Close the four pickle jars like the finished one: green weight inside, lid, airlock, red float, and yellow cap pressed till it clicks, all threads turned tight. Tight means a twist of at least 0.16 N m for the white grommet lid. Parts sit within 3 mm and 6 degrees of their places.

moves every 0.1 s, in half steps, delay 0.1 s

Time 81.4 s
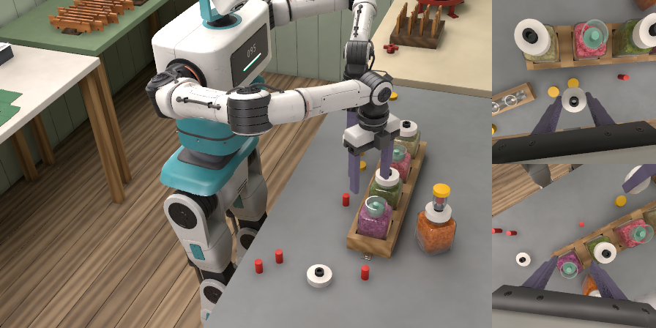C537 R558738533500600500581500559082e492660503 L561752601499600493476493403058e574676680

R435520425499398502500 L550458448493398499500e502478467
R435522425499398502500 L552456450494398498500e502478462
R435524425500396500500 L552458450494396498500e499472452
R437528426500396500500 L553464448495396496500
R440530426499398502500 L555468449495400493500
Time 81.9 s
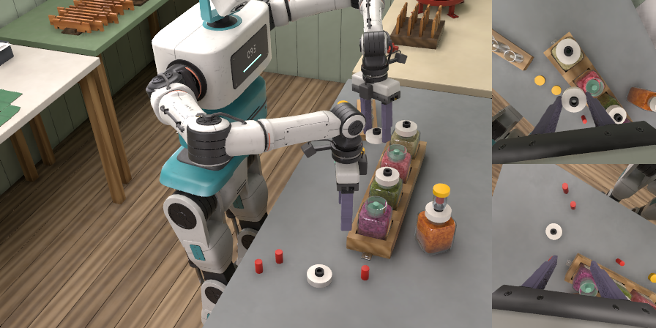C537 R541744512501600500498500600082e472666489 L575740587508599491567488426058e575670670

R440538429499398502500e436522479 L547484456495414493500
R443546435499400502500e438522483 L537502466497434495500
R457554449499414502500e457526489 L521518481498464499500
R472560465499434502500e478522494 L507526495498488499500
R486550483500462500500 L502520501
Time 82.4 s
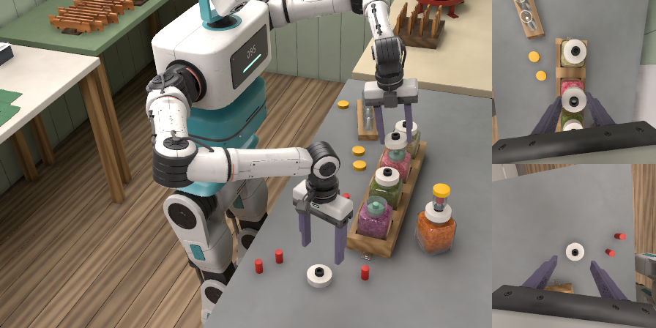C537 R526757495500600500422500562082e454673483 L585739578515599497596485477058e574668656

R495534496
R500518500
hold
hold
hold
hold
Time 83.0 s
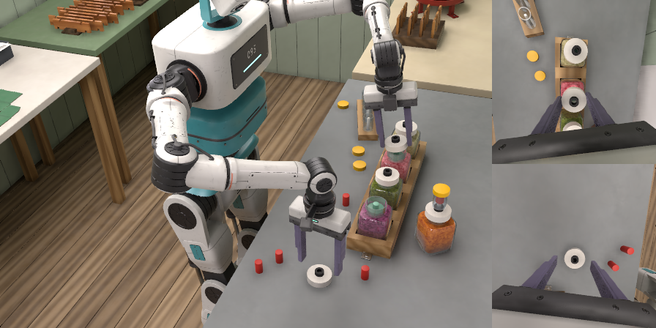C537 R525763494500600500416500554082e454676483 L585741579516599496596484477058e574669656

L500510500
R500500500 L500520500
L502518501
L502508501
L504502498
L507500498500500503500
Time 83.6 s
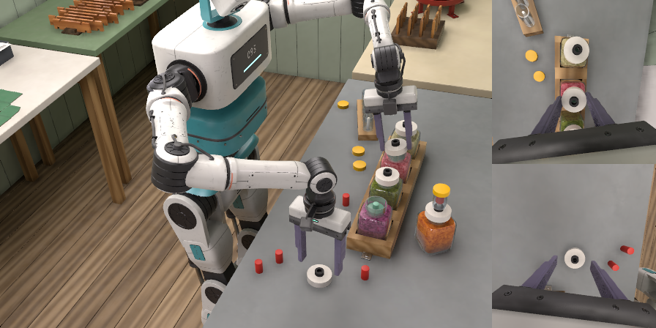C537 R525763494500600500416500554082e454676483 L585744579516599496596484477058e574670656

L504500498502500510500
L503502500504500517500
L503504500506500518500
L501506498504502517500
L500510500502510510500
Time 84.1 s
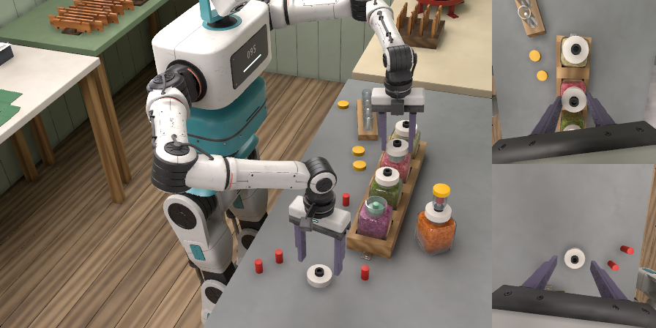C537 R525763494501600500416500554082e454676483 L586745579504600499597496476058e574673654

L500512500502520501500
L500508500501542498500e499498502
L500504500500564500500e500500500
L500504500500584500500
L500504500500600500500e500504503
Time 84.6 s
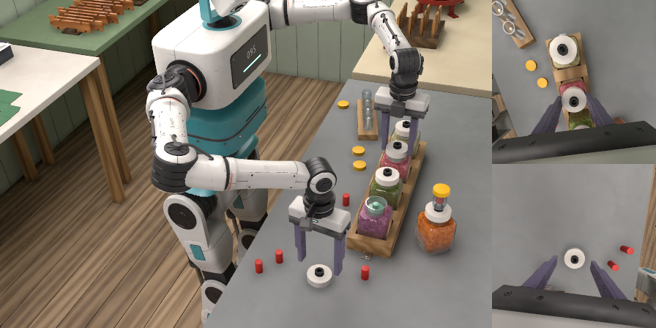C537 R525763494501600500416500554082e454676483 L586746579500600500585500448058e574674652

L500506500500610500500
L500506500500612500500
L500506500500610500500e500504503
L500506500500610500500
L500506500500610500500
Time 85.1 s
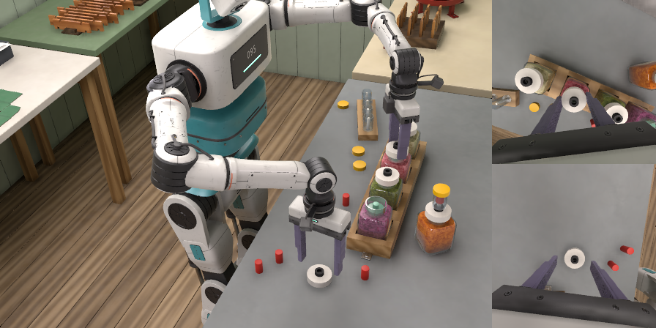C537 R525763494501600500416500554082e454676483 L586746578500600500503500400058e574675652

L500506500500610500500e500504503
L500506503500612500500
L500506503500612500500
L500506503500610500500e500504506
L500506503500610500500
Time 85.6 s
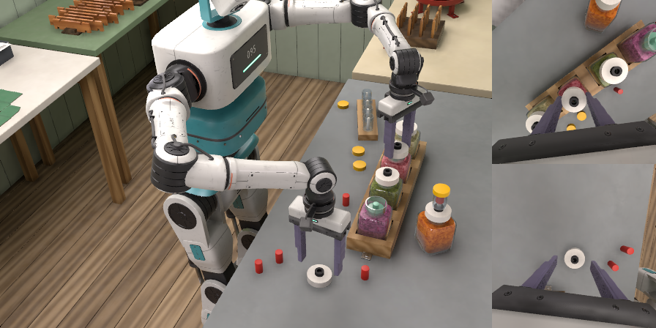C537 R525763494501600500416500554082e454676483 L586747578500600500415500447058e574676652

L502506501500612500500
L502506501500612500500e500502503
L502506501500610500500
L502506501500610500500
L502506501500610500500
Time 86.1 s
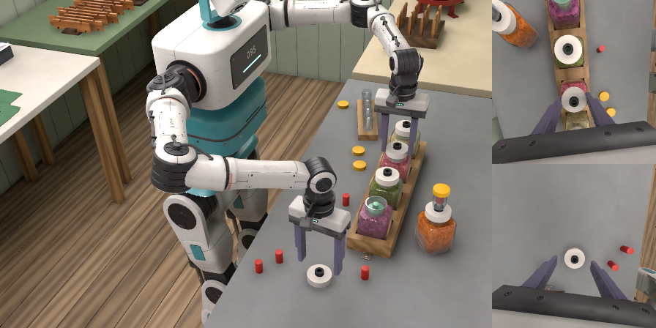C537 R525763494501600500416501554082e454676483 L586747578500600500411500546058e574677652

L502506501500610500500e500502503
L502506501500610500500
L502506501500612500500
L502506501500612500500e500504503
L502506501500610500500
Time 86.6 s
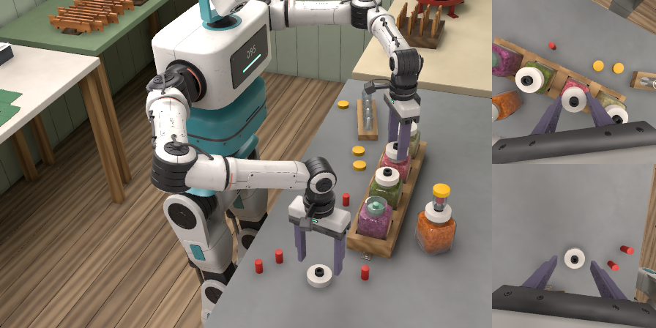C537 R525763494501600500416500554082e454676483 L586747578500600500494500600058e574678653

L502506501500610500500
L502506501500610500500e500498500
L503506500500610500500
L503506500500604500500
L503506500498566499500
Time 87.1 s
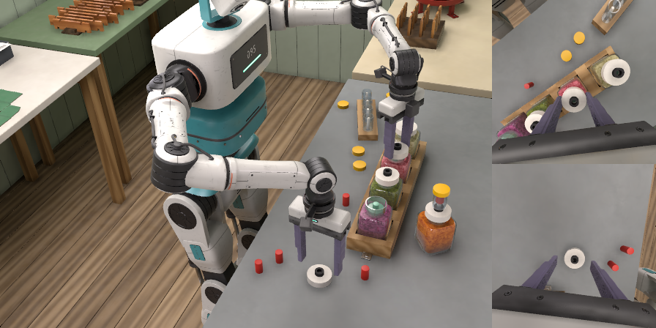C537 R525763494501600500416500554082e454676483 L586747579500600500583500556058e574678653

hold
hold
L502506501500500500500
hold
L500500500
hold
